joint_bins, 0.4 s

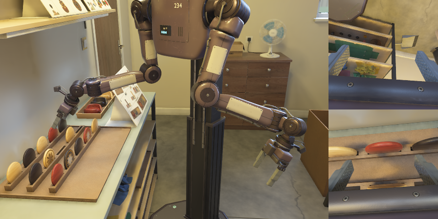R joints -10 1 24 94 20 -53 10, 425 -498 130, 35 -45 -82, -79 -61 0, 102. L joints 25 -7 137 94 -50 -103 -123, 87 412 70, 35 -29 -89, 64 77 0, 110. Torso joints 943. Base. Camera 992 775 696, -67 -65 -37, -69 72 -2

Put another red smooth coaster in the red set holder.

130 128 130 123 125 131 129 236 128 128 128 128 128 128 128 255 128 128 128 128
